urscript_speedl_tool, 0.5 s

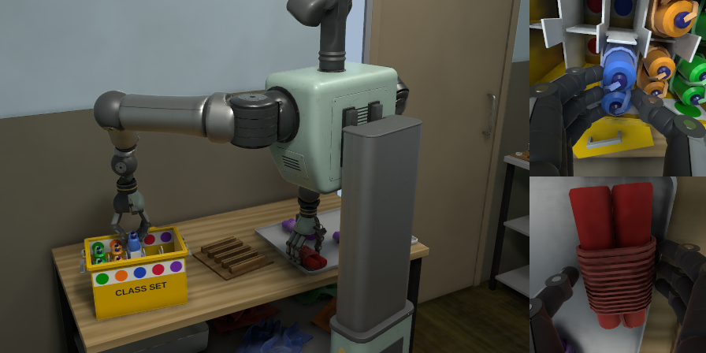R 139 930 1743, -3 100 -3, -81 -4 -59, 82, tips 0 -51 145, 23 49 147, 0 48 147, -23 49 147. L -413 769 1572, 2 100 0, -94 2 -34, 26, tips 0 22 144, 23 -21 147, 0 -22 146, -23 -17 146. Base. Camera 963, 0 35 94, 100 1 0

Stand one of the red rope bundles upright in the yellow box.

speedl(in_tool([0.001, 0.000, 0.005, 0.00, 0.00, 0.00]), a=5) # right
rq_move(89) # right
set_thumb([0.000, 0.000, 0.000]) # right
set_index([0.000, 0.003, 0.000]) # right
set_middle([0.000, 0.002, 0.000]) # right
set_ring([0.000, 0.000, 0.000]) # right
speedl(in_tool([0.000, 0.001, 0.043, 0.00, 0.00, 0.00]), a=5) # left
rq_move(232) # left
set_thumb([0.000, 0.000, 0.000]) # left
set_index([0.000, 0.000, 0.000]) # left
set_middle([0.000, 0.000, 0.000]) # left
set_ring([0.000, 0.000, 0.000]) # left
set_base([0.000, 0.000, 0.000])
